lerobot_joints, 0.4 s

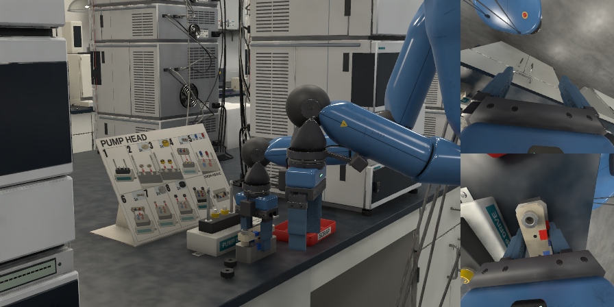R joints -22 11 76 0 -87 -50, 473 -60 32, 0 0 -100, -95 31 0, 46. L joints 21 -23 138 0 -115 -21, 264 287 182, 0 0 -100, 0 100 0, 94. Torso joints 791. Base. Camera 16 1274 506, 36 -92 -18, -93 -37 0
{"right_j1.pos": -21.6, "right_j2.pos": 11.2, "right_j3.pos": 76.2, "right_j4.pos": 0.0, "right_j5.pos": -87.4, "right_j6.pos": -50.5, "right_grip.pos": 49, "left_j1.pos": 21.4, "left_j2.pos": -22.9, "left_j3.pos": 137.6, "left_j4.pos": 0.1, "left_j5.pos": -114.5, "left_j6.pos": -21.3, "left_grip.pos": 100, "t1.pos": 790.6, "forward.pos": 0.0, "left.pos": 0.0, "turn_left.pos": 0.0}

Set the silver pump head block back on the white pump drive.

{"right_j1.pos": -21.0, "right_j2.pos": 11.4, "right_j3.pos": 87.1, "right_j4.pos": 0.0, "right_j5.pos": -98.4, "right_j6.pos": -51.1, "right_grip.pos": 38, "left_j1.pos": 21.5, "left_j2.pos": -23.1, "left_j3.pos": 137.7, "left_j4.pos": 0.1, "left_j5.pos": -114.4, "left_j6.pos": -21.4, "left_grip.pos": 100, "t1.pos": 791.0, "forward.pos": 0.0, "left.pos": 0.0, "turn_left.pos": 0.0}
